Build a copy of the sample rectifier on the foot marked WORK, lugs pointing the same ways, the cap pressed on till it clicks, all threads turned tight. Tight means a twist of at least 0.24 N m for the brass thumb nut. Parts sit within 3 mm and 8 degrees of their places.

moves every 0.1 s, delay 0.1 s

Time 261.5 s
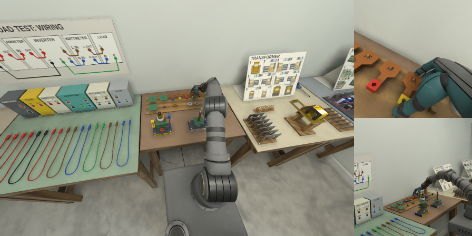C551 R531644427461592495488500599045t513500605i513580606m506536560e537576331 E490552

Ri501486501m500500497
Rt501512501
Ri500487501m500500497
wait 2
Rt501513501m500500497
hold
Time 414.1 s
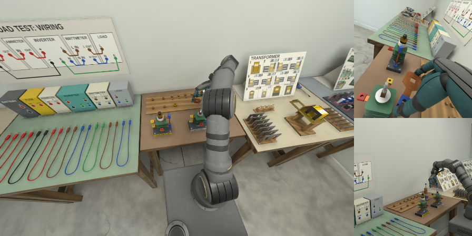C551 R534604367497592462400500507046t513499605i513580606m506538553e532554314 E490552

R510502481499484500500
R506506489499488500500
R503506494500492500500
hold
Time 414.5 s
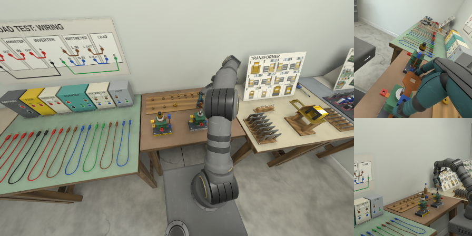C551 R538605361504592461401499489046t513499605i513580606m506538553e532554313 E490552

hold
hold
hold
R500501501
R500504501
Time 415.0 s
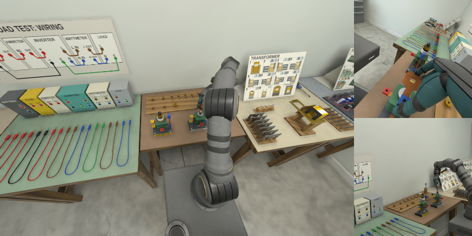C551 R538606360505592462401500487046t513499605i513580606m506538553e532554313 E490552

R500509501
R501515500
R501518500
R501520500
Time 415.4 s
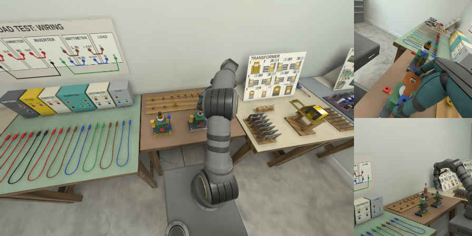C551 R538610361505592462401500487046t513499605i513580606m506538553e532554314 E490552

R500520500
R500520501
R500519500
R500518500500500499500t500512500i500488501
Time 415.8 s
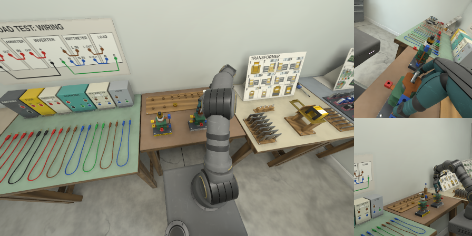C551 R538616361505592462401499487046t513500605i513580606m506538553e532555315 E490552

R500512500
hold
hold
hold
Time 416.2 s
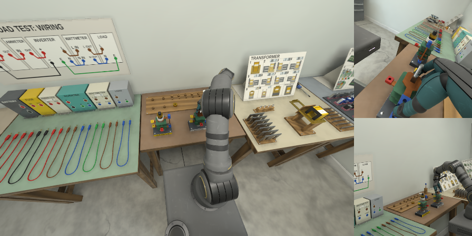C551 R538619361505592461401500487046t512500604i513579606m506538553e532556316 E490552

Rt501509501i500491501
Rt500503501i500497501
Rt500499500i500501500
Rt500499500i500501500
Rt500498500i500501500
Rt500498500i500501500
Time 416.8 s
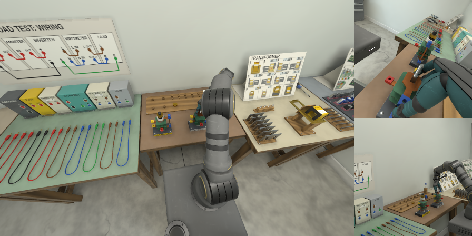C551 R538619361505592461401500487049t512497604i513582606m506538553e532556316 E490552

Rt500496500i500503499
hold
R501500500t500498500i500503499
hold
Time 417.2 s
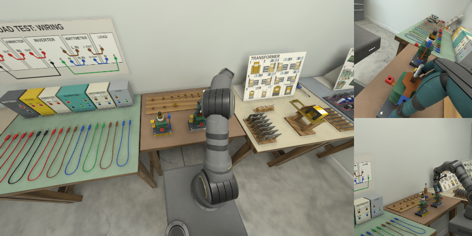C551 R538619361505592461401500487054t512493604i513584606m506538553e532556316 E490552

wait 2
R500500500
hold
R500499501i500502499
R500491504i500501500
R499483507
R499478509
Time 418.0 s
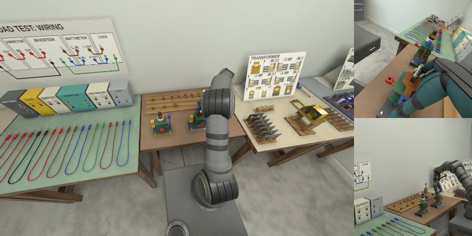C551 R538618361505592461401500487054t512494604i513584606m506538553e532556316 E490552

R499479509t500498500m500499504e499503504
R500485506i500501500m500500505
Ri500501500m500500506
Ri500501500m500500505
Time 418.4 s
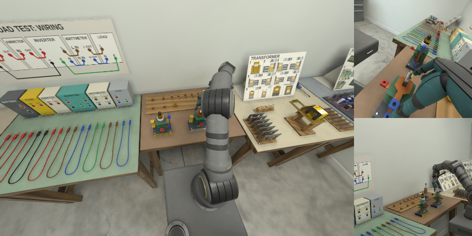C551 R538612364506592462401500487056t512492604i513585605m506537557e532557317 E490552

Ri500501500m499500504
R500500501m499499503
Ri500501500
hold
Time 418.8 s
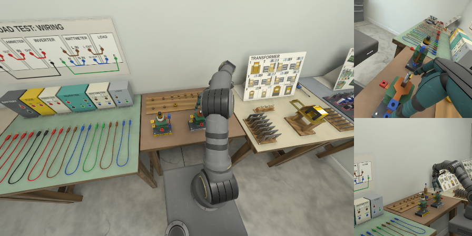C551 R538612364505592461401500487057t512492604i513586605m505537561e532557317 E490552

Rm500500501
Rt501499500i502501500m500501510
Ri505503500m499508528
Rt501498499i506503499m500532540
Ri505503499m501551533
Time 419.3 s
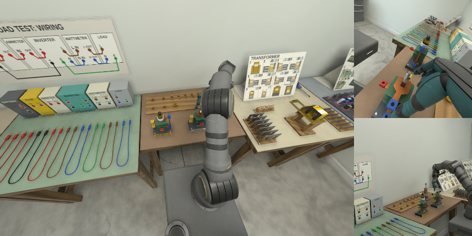C551 R538612364505592461401500487059t513491604i516587605m504538580e532557317 E490552

Rm501540517
Rm501525502
Ri501503499m500512499
hold
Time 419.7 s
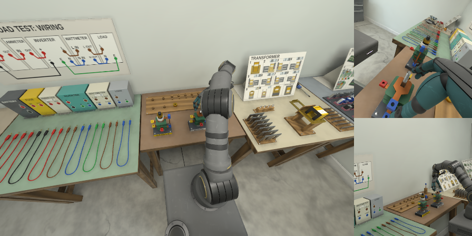C551 R538612364505592461401500487080t513490603i519586605m505584605e532557317 E490552

hold
hold
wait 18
R504502512503505501500t499509502i500497501m500496501
R508504526506511501500t499514501i500491500m500491500
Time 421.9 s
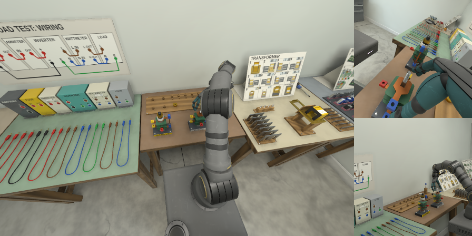C551 R538612364505592462401500487080t513490603i520588605m505590605e532557317 E490552

R514510542510518500500t500517501i500488500m500488500
R517515551513524500500t500513501i500490500m500489500
R520519557516527499500t500506500i500491499m500488500
R521521559517529498500t500504500i500495500m500495500
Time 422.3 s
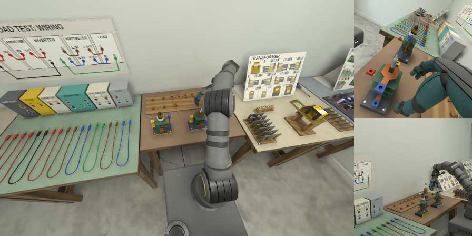C551 R541615378498596471400500507057t513507605i520575605m505577605e537562322 E490552

R522522560517530496500i500496500m500495500
R521523561517530494500t500502500i500499500m500499500
R521523561517531492500t500506500i500497500m500497500
R520523561516531491500t500501500i500499500m501500500e496515510
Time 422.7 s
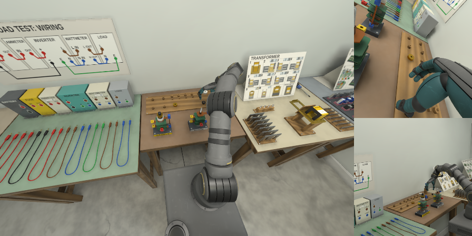C551 R548623398496599491408500539049t513509604i520570605m505572605e540568326 E490552

R519522561516531490500t500504500i500497500m500497500e492517511
R517522561515531489500t500497500i501500500m500498500
R516520561514531487500t500498500
R516519558512529487500i500501500
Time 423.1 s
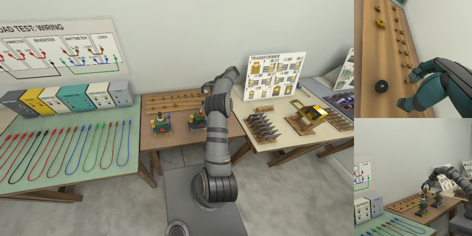C551 R554631418507600507427501569044t513512605i520568605m505569605e538574330 E490552

R513515551510525488500
R510512540508519491500t500499500
R505507526505512494500
hold
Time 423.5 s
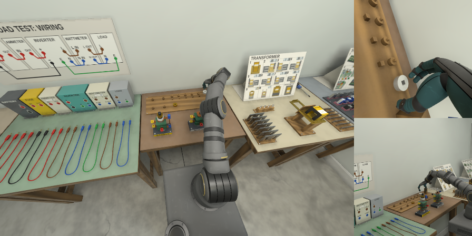C551 R559635434522597512448501586046t513510605i520569605m505569605e538584334 E490552

hold
hold
hold
hold
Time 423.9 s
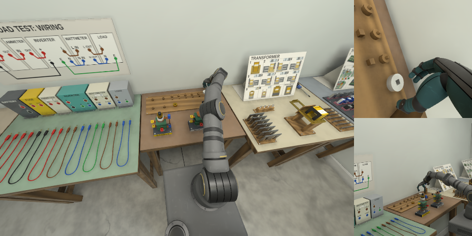C551 R559636436524596513451500587047t513510605i520569605m505569605e538586335 E490552

R495505502
R489511503
R489519504
R492522502
R497517501
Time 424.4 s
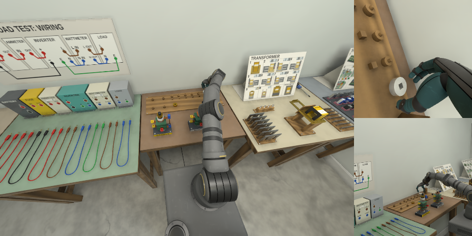C551 R556640437524596513451500587047t513510605i520569605m505569605e537588335 E490552

hold
hold
R500500500
hold
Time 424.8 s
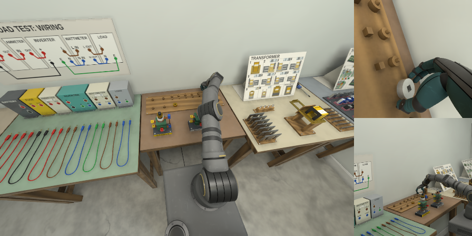C551 R556643437524596513451500587047t513510605i520569605m505569605e536589336 E490552

hold
Rt500506500i500494500m500494500
Rt500511500i500489500m500489500
Rt500512500i500488500m500489500
Rt500504500i500498500m500498500
Rt501507499i500498500m500498499
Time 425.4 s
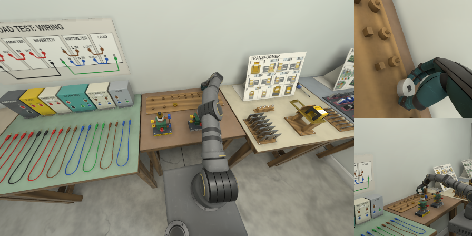C551 R556643437524596513451500587030t512517605i520561606m505560606e536589336 E490552

Rt501511497i499497498m500497498
Rt501510498i499495499
Rt501511498i499493499m500494499
Rt500506499i500494499m500496499
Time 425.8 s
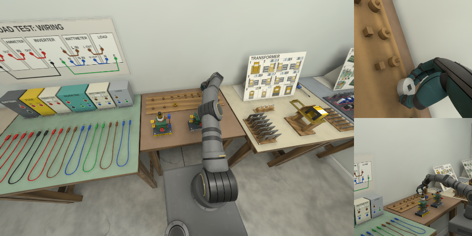C551 R556643437524596513451500587029t513519604i520562605m505561605e536589336 E490552

hold
Rt500507499
Ri499496499
R500494498
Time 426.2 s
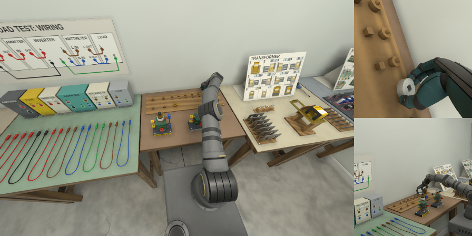C551 R556643437524596513451500587029t512518605i520560605m505560605e536589336 E490552

R498485494
R495473483
R491465468e471449478
R486461454500499500500e466438467
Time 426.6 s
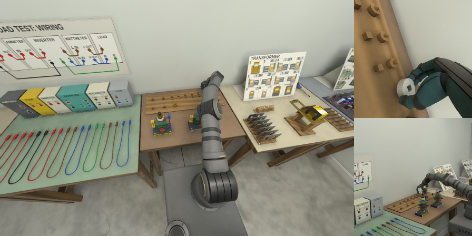C551 R555638434524596513451500587029t512518605i520561605m505560605e532580332 E490552

R483463444t501510498i500495499
R482465439t501511498m500496499
R481468436t501512497i499494499
R481469435499499500500
